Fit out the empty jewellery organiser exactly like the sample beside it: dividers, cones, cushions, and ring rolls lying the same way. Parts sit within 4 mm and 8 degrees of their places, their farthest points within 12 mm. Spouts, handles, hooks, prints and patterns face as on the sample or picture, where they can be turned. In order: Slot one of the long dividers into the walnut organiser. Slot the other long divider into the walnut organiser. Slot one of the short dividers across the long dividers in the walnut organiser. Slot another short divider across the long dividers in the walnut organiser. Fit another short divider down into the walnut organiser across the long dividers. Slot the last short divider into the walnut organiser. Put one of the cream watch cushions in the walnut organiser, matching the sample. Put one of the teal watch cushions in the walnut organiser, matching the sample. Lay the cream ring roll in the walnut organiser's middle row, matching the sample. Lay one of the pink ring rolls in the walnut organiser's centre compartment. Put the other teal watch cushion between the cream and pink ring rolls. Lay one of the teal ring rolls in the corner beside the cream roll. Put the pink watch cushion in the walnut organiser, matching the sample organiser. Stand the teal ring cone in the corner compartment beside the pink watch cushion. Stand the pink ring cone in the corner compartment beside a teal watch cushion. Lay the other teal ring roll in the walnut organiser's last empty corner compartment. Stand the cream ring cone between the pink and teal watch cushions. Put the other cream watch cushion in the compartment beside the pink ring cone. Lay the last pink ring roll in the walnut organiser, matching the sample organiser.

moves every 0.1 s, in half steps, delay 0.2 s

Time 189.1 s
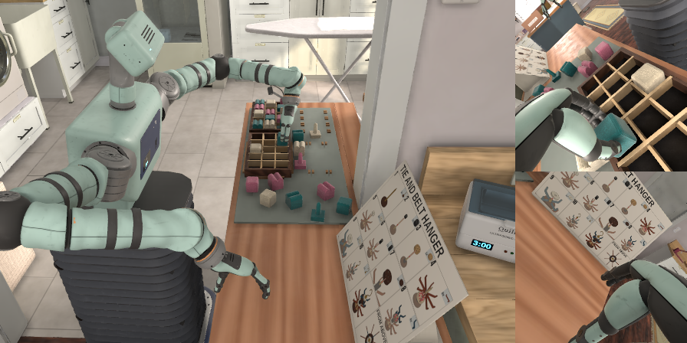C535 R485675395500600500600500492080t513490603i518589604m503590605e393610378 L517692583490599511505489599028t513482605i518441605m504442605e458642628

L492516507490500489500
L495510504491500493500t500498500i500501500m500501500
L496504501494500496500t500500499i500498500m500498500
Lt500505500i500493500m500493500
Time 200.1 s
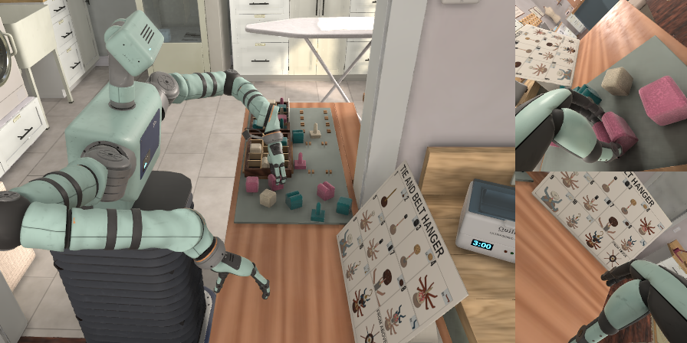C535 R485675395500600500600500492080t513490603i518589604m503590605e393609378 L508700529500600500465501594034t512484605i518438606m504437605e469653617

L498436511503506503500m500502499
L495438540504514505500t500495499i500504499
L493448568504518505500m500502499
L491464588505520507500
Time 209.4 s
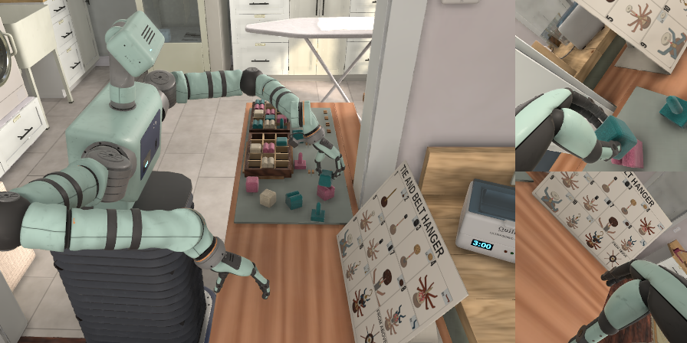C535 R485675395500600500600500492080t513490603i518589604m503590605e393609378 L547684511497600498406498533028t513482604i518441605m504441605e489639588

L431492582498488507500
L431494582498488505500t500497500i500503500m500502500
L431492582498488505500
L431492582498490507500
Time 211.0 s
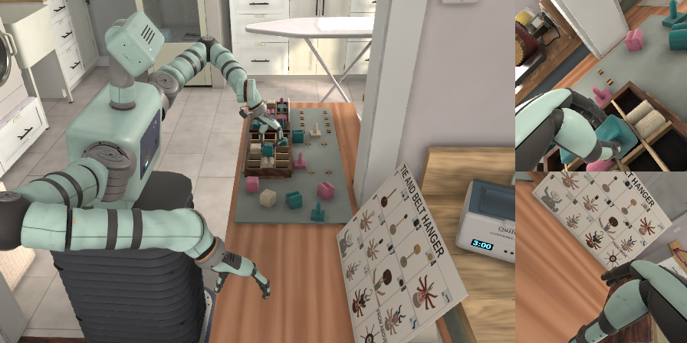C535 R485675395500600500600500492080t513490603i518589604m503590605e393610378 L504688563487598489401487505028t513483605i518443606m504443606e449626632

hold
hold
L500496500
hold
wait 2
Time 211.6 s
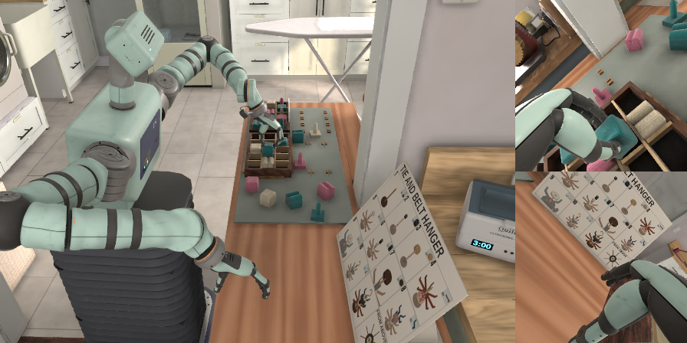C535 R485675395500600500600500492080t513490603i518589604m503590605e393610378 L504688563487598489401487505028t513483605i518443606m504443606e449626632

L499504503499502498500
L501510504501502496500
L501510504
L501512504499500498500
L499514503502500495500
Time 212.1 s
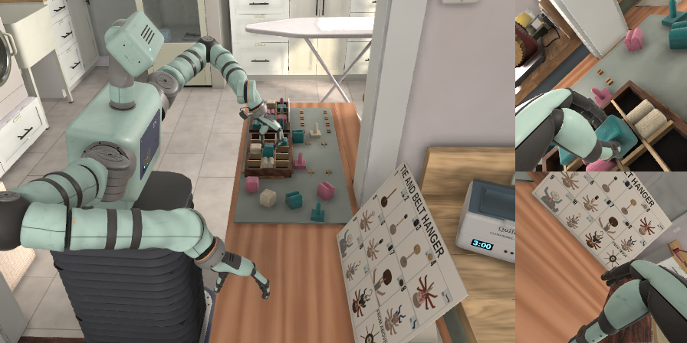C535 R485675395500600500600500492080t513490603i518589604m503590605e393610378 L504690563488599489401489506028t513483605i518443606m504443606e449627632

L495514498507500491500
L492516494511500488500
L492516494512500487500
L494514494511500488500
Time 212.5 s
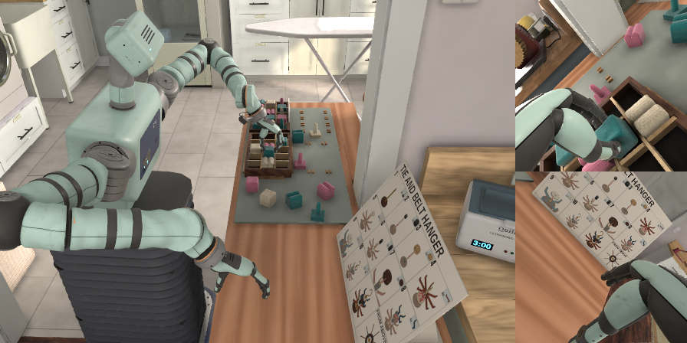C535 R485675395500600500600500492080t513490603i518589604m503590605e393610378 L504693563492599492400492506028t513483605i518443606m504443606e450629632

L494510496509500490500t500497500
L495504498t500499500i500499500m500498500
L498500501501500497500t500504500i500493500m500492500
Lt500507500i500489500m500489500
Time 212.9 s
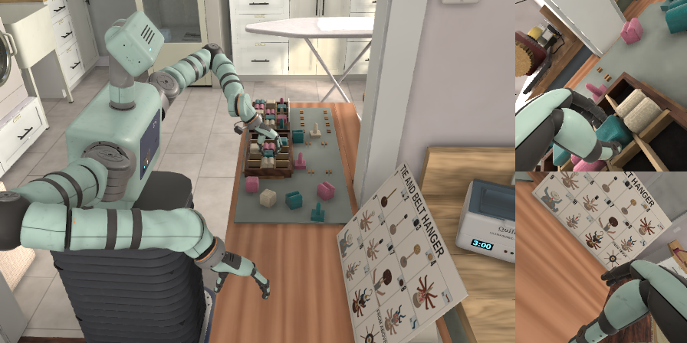C535 R485675395500600500600500492080t513490603i518589604m503590605e393610378 L504697562501600500400501506028t513483605i518443606m504443606e453634631

Lt500507500i500490500m500490500
L498498501
hold
L498496501
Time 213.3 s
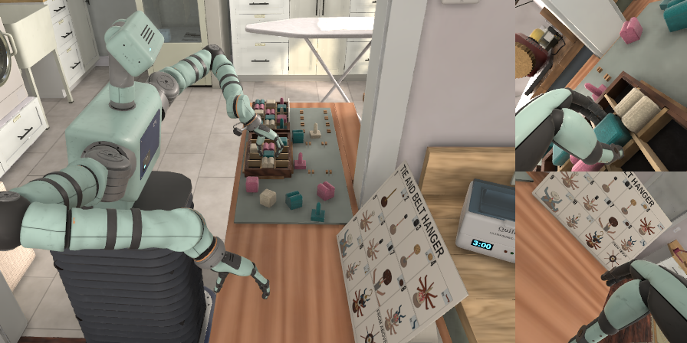C535 R485675395500600500600500492080t513490603i518589604m503590605e393610378 L504697562502600501400502506043t513489605i518433606m504433606e453634631

L498484501
L499470498e500480500
L503454484500494500500e519480487
L510444462500488500500
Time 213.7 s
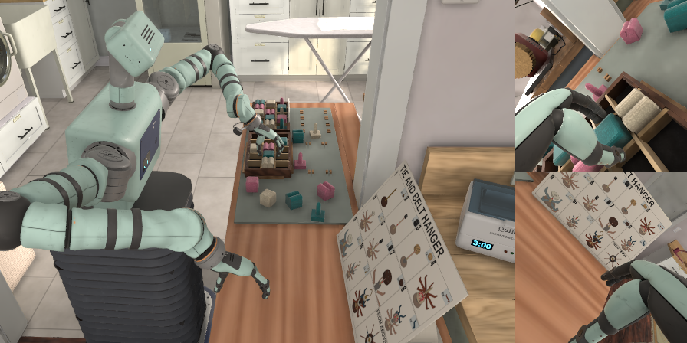C535 R485675395500600500600500492080t513490603i518589604m503590605e393610378 L504696562502600500400502506048t513491605i518430606m504430606e453633631

L519462434500486500500
L527486410498484501500
L530500400498482501500
L530506400500482500500
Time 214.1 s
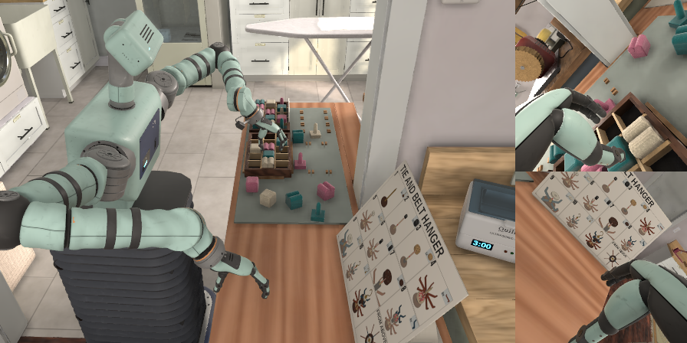C535 R485675395500600500600500492080t513490603i518589604m503590605e393609378 L505687556502600501400502500048t513491605i518430606m504430606e462632625

L528506401500482500500
L528506401500482500500
L528506401498482501500
L528506405497482499500
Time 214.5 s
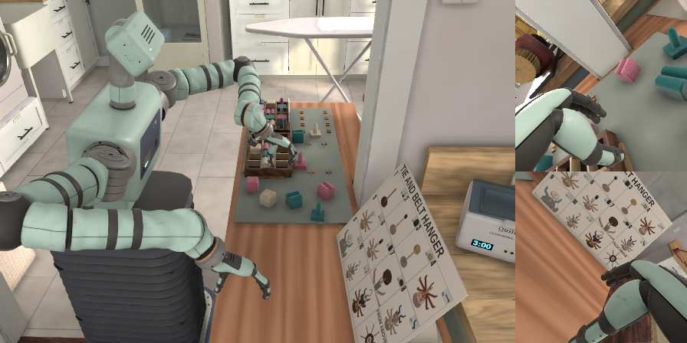C535 R485675395500600500600500492080t513490603i518589604m503590605e393609378 L513688531500600501401500485048t513491605i518430606m504430606e482637602

L524508419497482499500
L518512438497484499500
L511514464497484499500
L505514485499484498500
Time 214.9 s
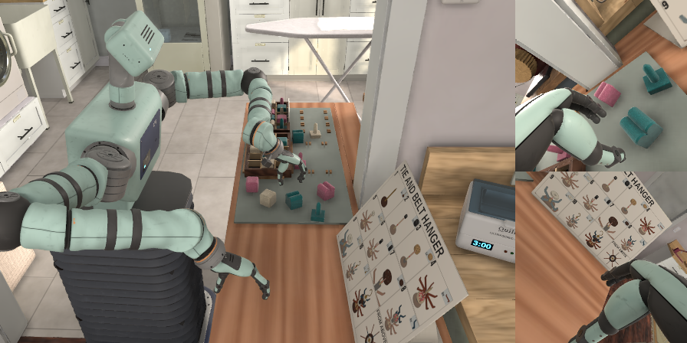C535 R485675395500600500600500492080t513490603i518589604m503590605e393609378 L520690510500600501404500471048t513491605i518430606m504430606e491638578

L499508498500490500500
hold
L499498503
hold
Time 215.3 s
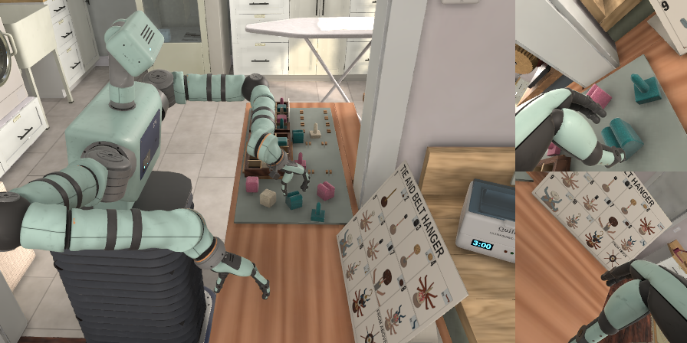C535 R485675395500600500600500492080t513490603i518589604m503590605e393609378 L521694505500600500408500461048t513491605i518430606m504430606e492638569

hold
L498502505
L498510507
L500518506
L499522504498500501500t500496500i500502500m500503500
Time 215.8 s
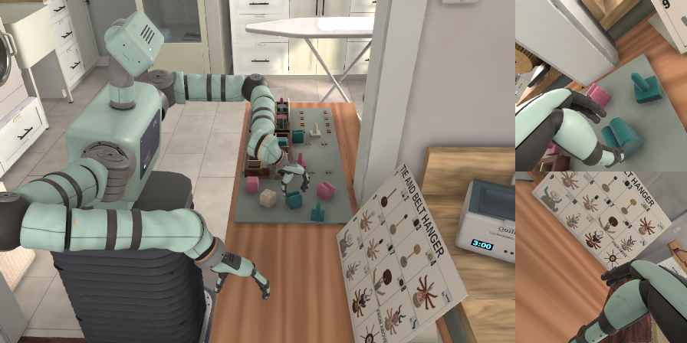C535 R485675395500600500600500492080t513490603i518589604m503590605e393609378 L521695505500600500408500461048t513491605i518430606m504430606e492639569

L499518503t500494500i500508500m500506500
L496512501i500510500
Lt500495500i500505500m500506500
Lt500496500i500504500m500506500
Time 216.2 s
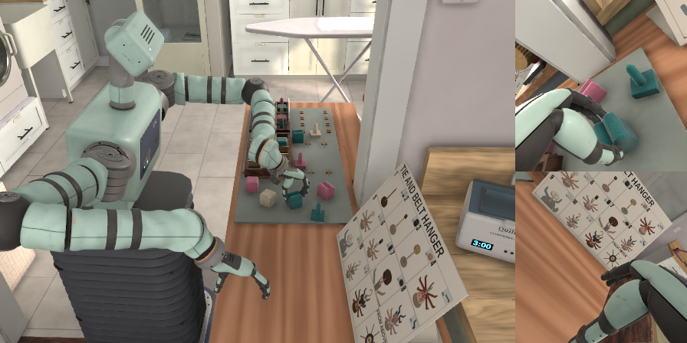C535 R485675395500600500600500492080t513490603i518589604m503590605e393609378 L522699505499600500408499461041t513488605i518435606m504434606e492642570

Lt500496500
Lt500495499
Li500505499m500503499
L498496501t500493499i500507499m500504499
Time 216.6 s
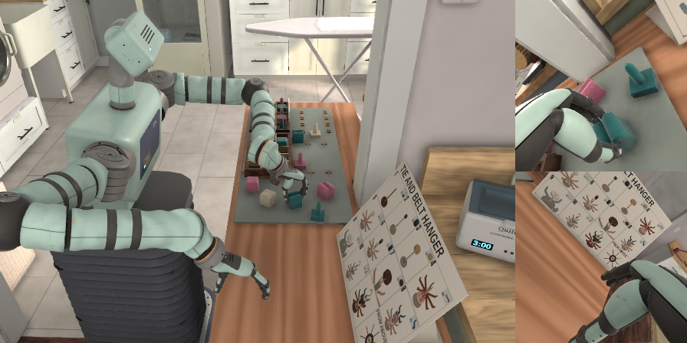C535 R485675395500600500600500492080t513490603i518589604m503590605e393609378 L522700505500600500408499461034t513485605i518439606m504439606e492643570

L498486501499502498500
L497474503499504498500
L494464508501516502500m500503499
L492462513499530504500t501494499i499504499
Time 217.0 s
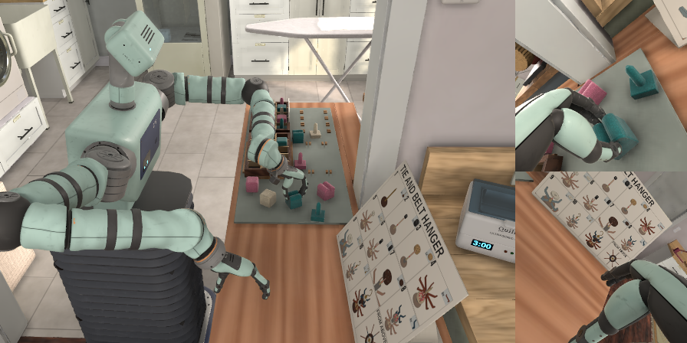C535 R485675395500600500600500492080t513490603i518589604m503590605e393609378 L522698505500600499408500462030t512484605i518442606m504441606e492642570

L488466521499536503500
L482472528499538503500t500495499
L479478531499538504500t500497500i500503500
L478484533499538504500i500502500
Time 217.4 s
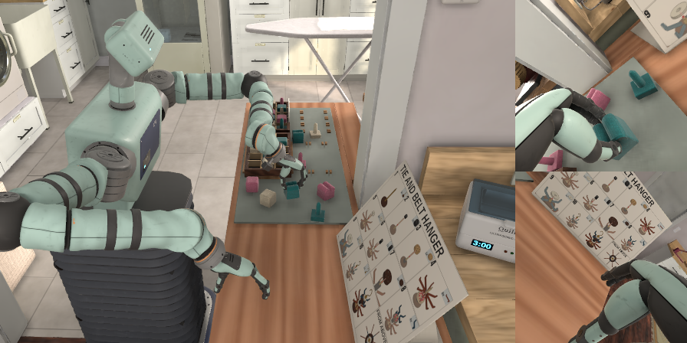C535 R485675395500600500600500492080t513490603i518589604m503590605e393609378 L520691508498600499401498483028t513483604i517442605m504441605e491640578

L477486531499536503500m500501500
L478488533499536503500m500502500
L478490533499536504500
L476490534499538504500
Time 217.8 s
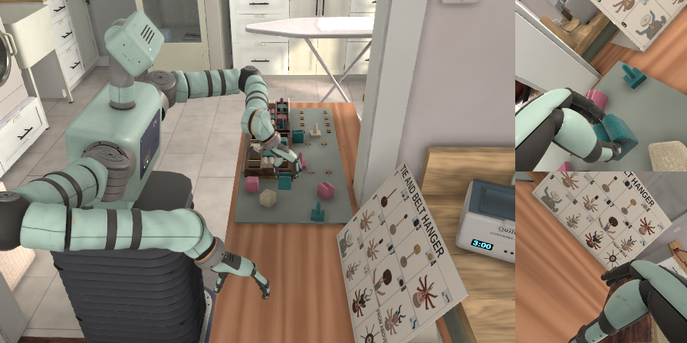C535 R485675395500600500600500492080t513490603i518589604m503590605e393609378 L515688515495600500401496512030t513485605i518442606m504441605e487641592

L476490534499538504500t500496499
L476490534499536504500
L476490534499536504500
L478490533499538504500
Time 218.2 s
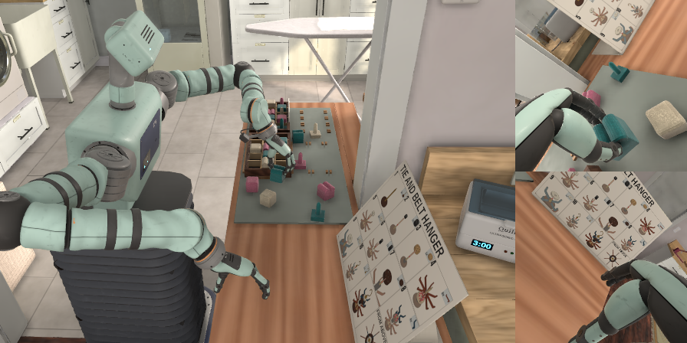C535 R485675395500600500600500492080t513490603i518589604m503590605e393609378 L510686522493600501409493540030t512485605i518442606m503441606e481641604

L478490533499538504500t500496500
L476490534499536504500
L476490534499536503500
L477490531499538503500
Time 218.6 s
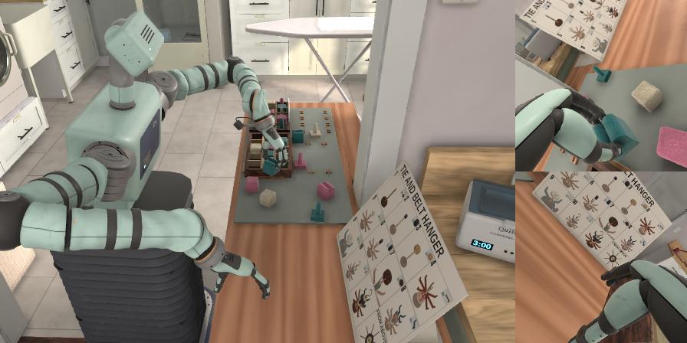C535 R485675395500600500600500492080t513490603i518589604m503590605e393609378 L505685530490599503424490564031t512485605i518442606m503441606e473640615

L477490531501538504500
L478490533501538504500
L476490534499536504500
L476490534499536504500
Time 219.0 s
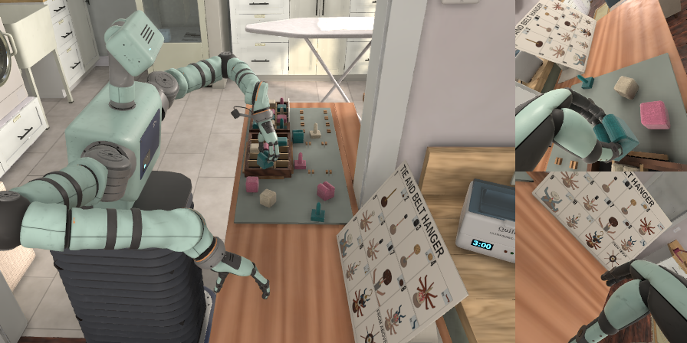C535 R485675395500600500600500492080t513490603i518589604m503590605e393609378 L500683537489599506446489583031t512485605i518442606m503441606e466638622

L475492532499538504500
L477494531499538504500
L477500531499538504500
L479508531501538504500
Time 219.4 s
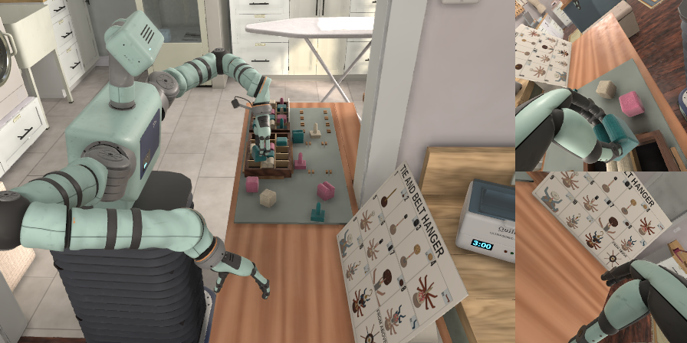C535 R485675395500600500600500492080t513490603i518589604m503590605e393609378 L495681544488599508472489595031t512485605i518442606m503441606e460636626

L483520523501536502500
L488528515499532503500
L492528507501520502500
L497522503
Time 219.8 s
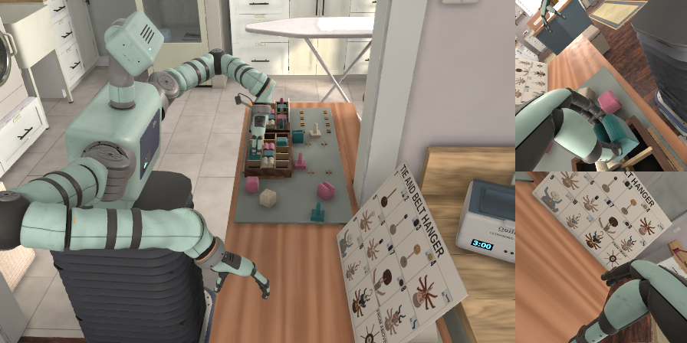C535 R485675395500600500600500492080t513490603i518589604m503590605e393609378 L491685550489599511499489599031t512485605i518442606m503441606e458637628

L498510501
hold
L498498501
hold
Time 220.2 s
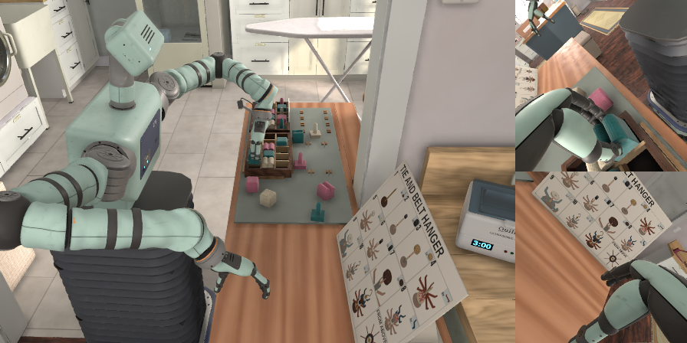C535 R485675395500600500600500492080t513490603i518589604m503590605e393609378 L491689550489599512505488599031t512485605i518442606m503441606e458641628

hold
L497496499499500503500
L497496497499498504500
L499500496
L501504496
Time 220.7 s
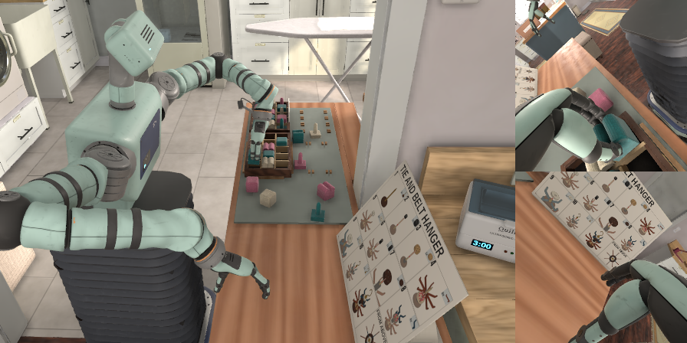C535 R485675395500600500600500492080t513490603i518589604m503590605e393609378 L491689550487598512505489599031t512485605i518442606m503441606e458641628

L502508495498500501500
L501510497
L498512501496500495500
L495514504493500492500
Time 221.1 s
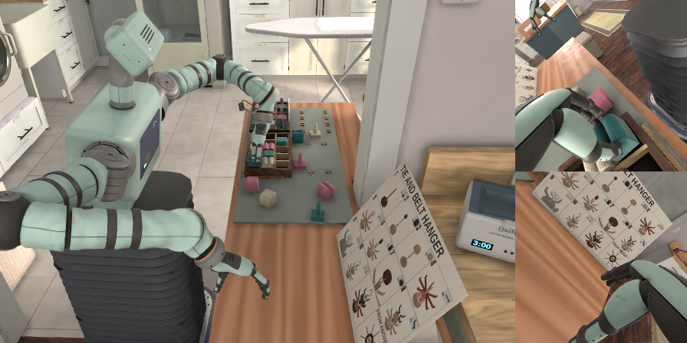C535 R485675395500600500600500492080t513490603i518589604m503590605e393609378 L492691549486598511505489599031t512485605i518442606m503441606e459642627

L492516507488500489500
L493518509487500488500
L493514509487500488500
L493510505490500491500
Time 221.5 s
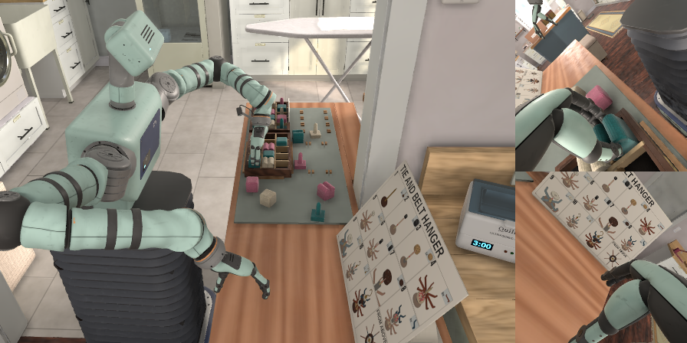C535 R485675395500600500600500492080t513490603i518589604m503590605e393609378 L491694549491599506504494600031t512485605i518442606m503441606e456644629

L497506503t500498500i500499500m500498500
L498502501t500502500i500493500m500493500
Lt500505500i500489500m500490500
Lt500506499i500490499m500490499
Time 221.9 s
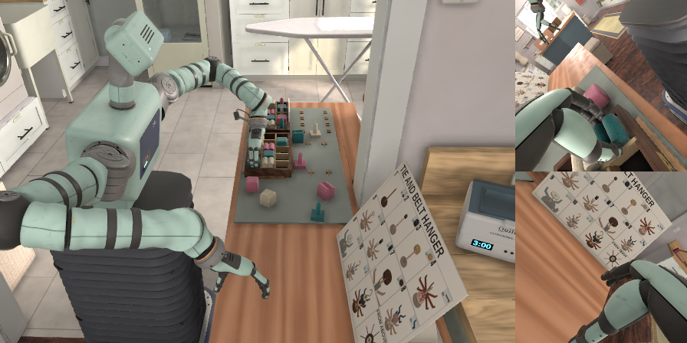C535 R485675395500600500600500492080t513490603i518589604m503590605e393609378 L490697550498600499504501600032t512485605i518441606m503440606e451645632

Li500492499m500492499
Li500497500m500494500
L498496501t500501500m500498500
L498488501i500501500m500501500
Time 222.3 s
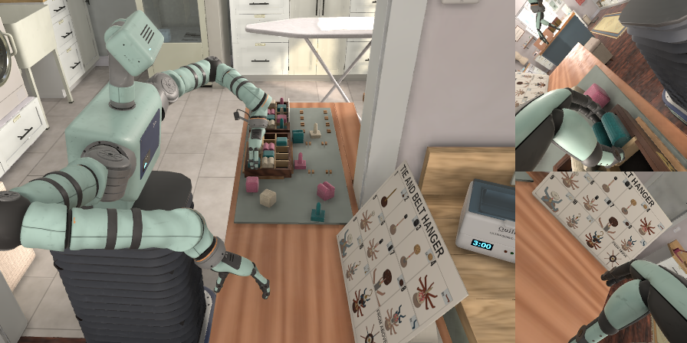C535 R485675395500600500600500492080t513490603i518589604m503590605e393609378 L490697550498600499504501600047t512490604i518431605m503431605e451646632

L498476501m500501500
L497456499
L497444492i500499500
L495456462500502500500i500499500
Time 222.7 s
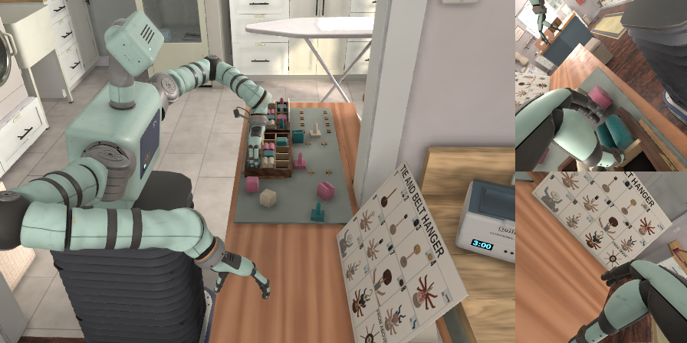C535 R485675395500600500600500492080t513490603i518589604m503590605e393609378 L490694550498600499504501600049t512492604i518430605m503429605e451644632

L495478432
L496500418499502498500
L495516419
L494520434499502498500
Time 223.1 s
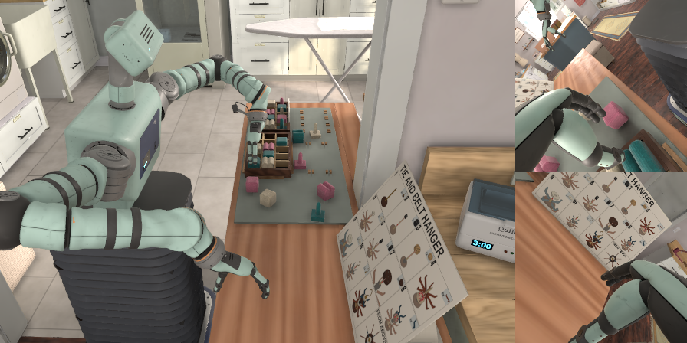C535 R485675395500600500600500492080t513490603i518589604m503590605e393609378 L490687540498600500505500600049t512492604i518430605m503429605e458643628

L493520451
L495520474499502498500
L497514491
L497506499499500498500
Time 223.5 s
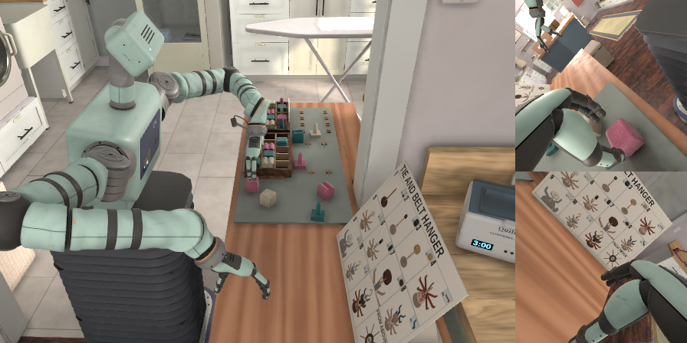C535 R485675395500600500600500492080t513490603i518589604m503590605e393609378 L489692526499600500507500600049t512492604i518430605m503429605e468650618

hold
hold
L498498501
L498500501
L499512503
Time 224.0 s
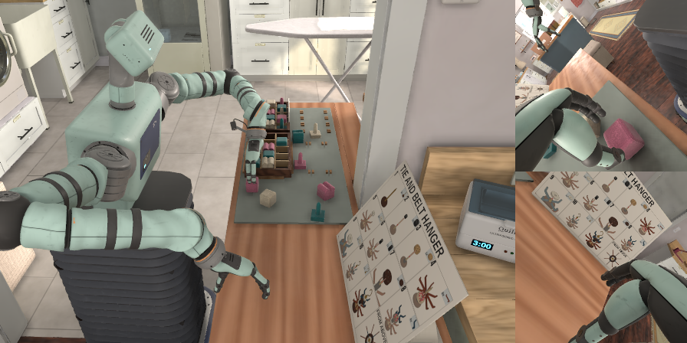C535 R485675395500600500600500492080t513490603i518589604m503590605e393609378 L489694526500600500507500600049t512492604i518430605m503429605e469652617

L499522503t500497500i500503500m500503500
L498524501t500491500i500508500m500508500
L498520501t501498500i500501500m500501500
L499512503t501494500i500503500m500501500
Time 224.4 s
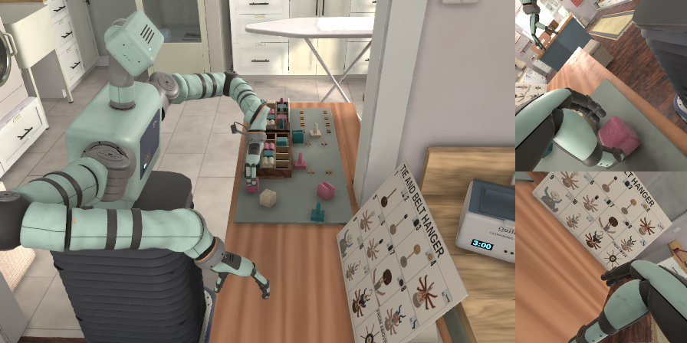C535 R485675395500600500600500492080t513490603i518589604m503590605e393609378 L489697526500600500507500600047t512490604i518431605m503431605e468654617

Lt500497500i500504500m500503500
Lt500496500
L498494501t500496500i500505500m500505500
L498484501i500504500m500505500
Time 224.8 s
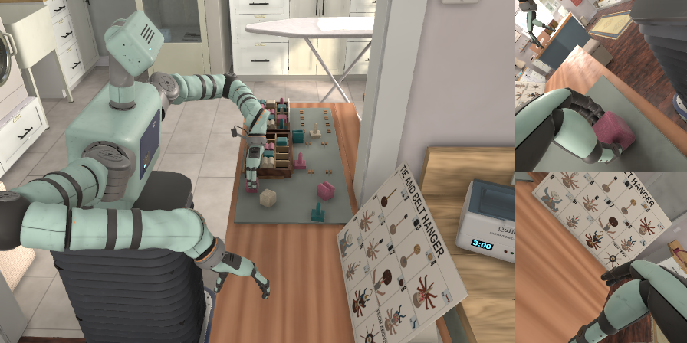C535 R485675395500600500600500492080t513490603i518589604m503590605e393609378 L489700526500600500507500600037t513485604i518436605m503435605e468656617

L499468503m500501500
L503444508503498501500t500494499i500504499m500502500
L510430518503498503500i500504499
L531442544504500505500t500494499i500504499
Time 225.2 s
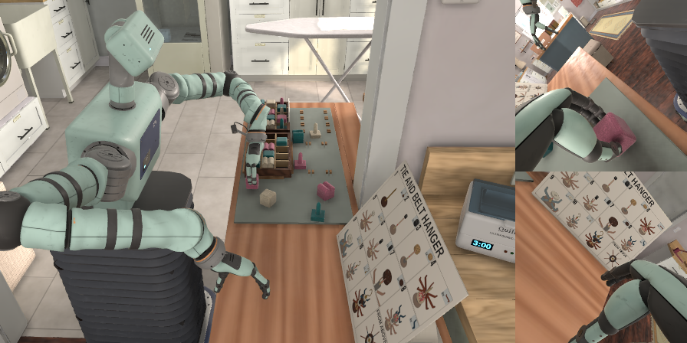C535 R485675395500600500600500492080t513490603i518589604m503590605e393609378 L489695526500600500507500600032t513484605i518439606m503438605e468654617

L551460571506500506500
L562476584506500506500m500502499
L562486586506500506500
L562490586508498506500
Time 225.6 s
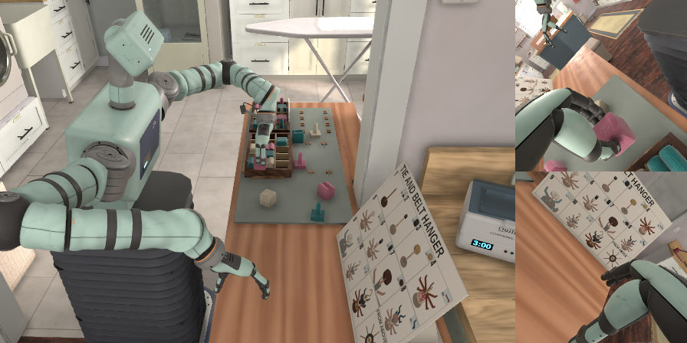C535 R485675395500600500600500492080t513490603i518589604m503590605e393609378 L498684538496600504506496600029t513481604i518440605m503439605e467644621

L559494583508498506500i500503500m500501500
L548510568508500506500
L535526549508500506500t500495499
L520530527i500504499m500502500
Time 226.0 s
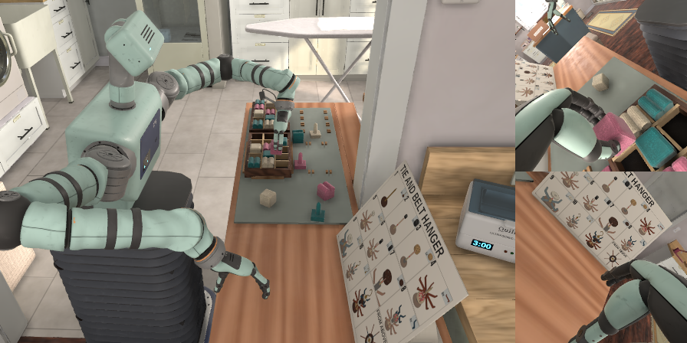C535 R485675395500600500600500492080t513490603i518589604m503590605e393609378 L511683556491599509506492600028t513481604i518441605m503439605e465641623

L505524509504500501500
L498512501
hold
hold
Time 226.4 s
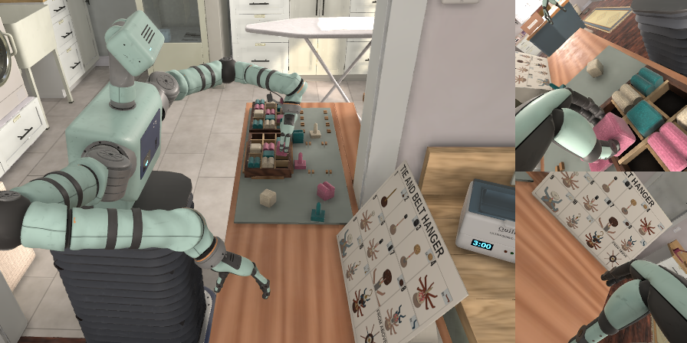C535 R485675395500600500600500492080t513490603i518589604m503590605e393609378 L515689561488599512506489599027t512480604i518442605m503440605e466643622

hold
L499500498502498499500
L501506497502496499500
L501508497
L501510497
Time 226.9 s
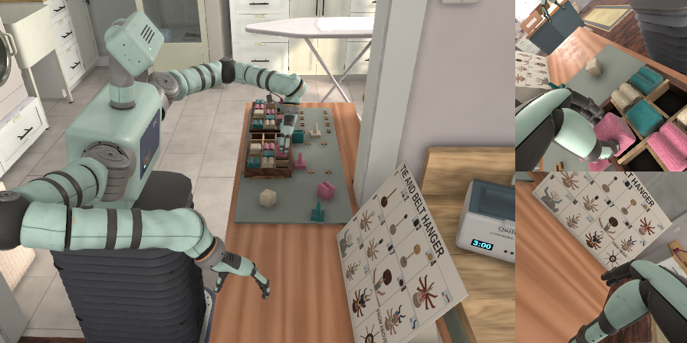C535 R485675395500600500600500492080t513490603i518589604m503590605e393609378 L515689561489599513505487599027t512480604i518442605m503440605e466643622

L498512501496500495500
L495514504492500490500
L492516507490500489500
L493518509485500488500
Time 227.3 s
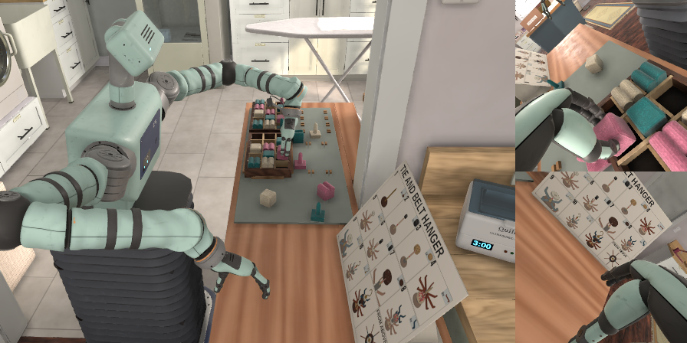C535 R485675395500600500600500492080t513490603i518589604m503590605e393609378 L516692560490599512504488599027t512480604i518442605m503440605e466645622

L494514506488500489500
L496508506491500493500
L497504503494500496500t500499500i500499500m500499500
Lt500506500i500493500m500494500
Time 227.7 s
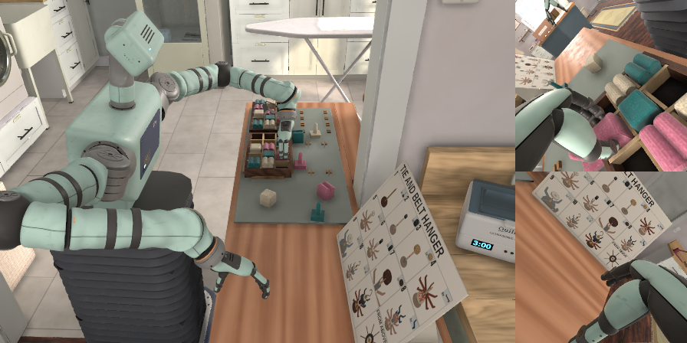C535 R485675395500600500600500492080t513490603i518589604m503590605e393609378 L515696561498600503504497600027t512480604i518442605m503440605e461648625

Lt500510500i500490500m500491500
Lt500510500i500490500m500492500
Lm500494500
Lt500503500i500498500
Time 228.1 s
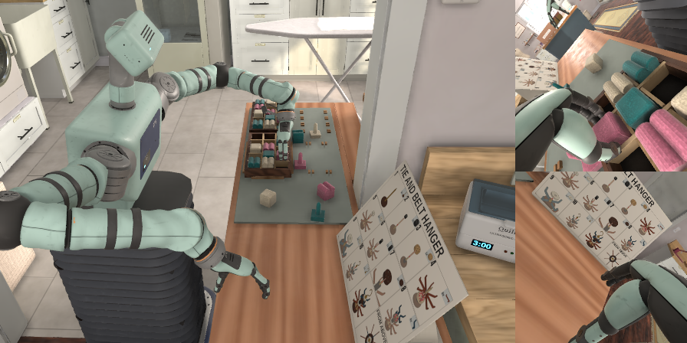C535 R485675395500600500600500492080t513490603i518589604m503590605e393609378 L515697561500600501503499600037t512485604i518436605m503435605e459649626

L496496499m500499500
L496484499m500501500
L499470498t500495500i500503500m500503500
L504452482t500494500i500505500m500508500
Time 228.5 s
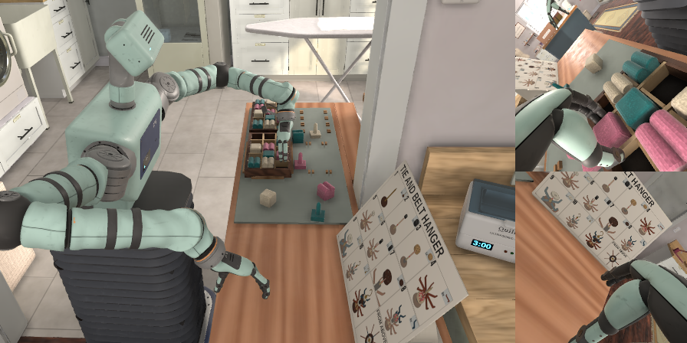C535 R485675395500600500600500492080t513490603i518589604m503590605e393609378 L515697561500600501504499600048t512491604i518431605m503430605e459649626

L511440460500498500500i500505500m500505500
L522456431t500496500i500505500m500505500
L529482407500498500500t500496500i500505500m500505500
L531494398499496498500i500505500
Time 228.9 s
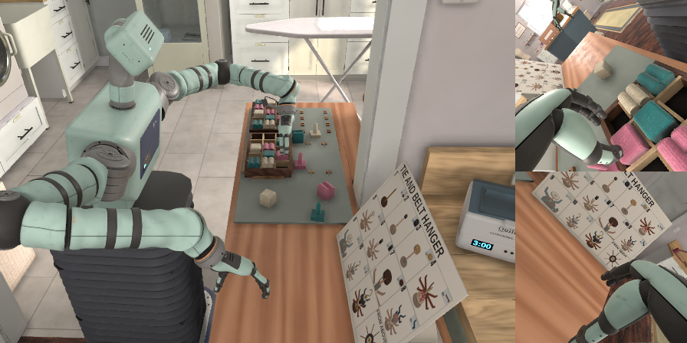C535 R485675395500600500600500492080t513490603i518589604m503590605e393609378 L516690558500600501503499600040t512487604i518434605m503434605e462646624

L531498396499496498500t500497500
L531500396497496499500t500499500i500501500m500501500
L531500396497496499500t501495500i500503500m500502500
L531500396t500501500i499500500m500501500
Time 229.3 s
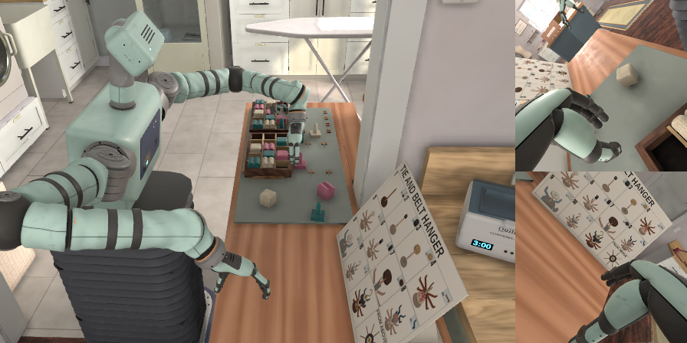C535 R485675395500600500600500492080t513490603i518589604m503590605e393609378 L523686535500600501501499600030t512483604i518440605m503440605e476648610

L531500396499496498500t500496500i500503500m500502500
L531500398t500500501i500499500m500499500
L528502401499496498500
L524504413t500501500
